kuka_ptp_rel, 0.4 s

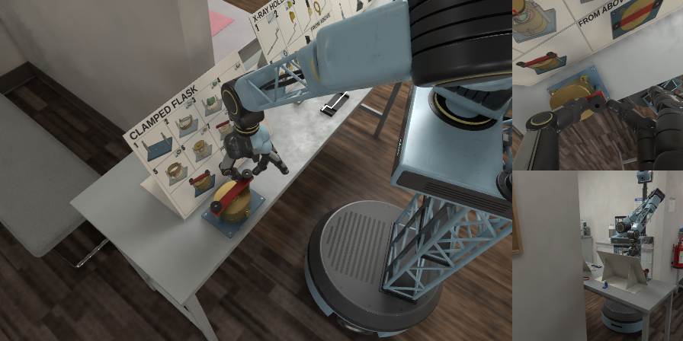R joints -72 51 -56 125 70 46 104, 521 248 116, -1 4 -100, -72 -69 -2, 30, tips 0 -28 176, 30 95 176, 0 25 178, -30 100 175. Torso joints 655. Base. Camera 303 749 924, 20 -53 -83, -93 -36 0

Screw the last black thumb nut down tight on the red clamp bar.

PTP_REL {A1 0.18, A2 -0.23, A3 0.51, A4 0.09, A5 -0.03, A6 -0.75, A7 -6.77}
GRIP(37.5)
SET_thumb({thumb_x 0.0, thumb_y 0.6, thumb_z -0.9})
SET_index({index_x 0.0, index_y 20.5, index_z -13.4})
SET_ring({ring_x 0.0, ring_y 12.8, ring_z -9.0})
SET_torso({t1 1.1})
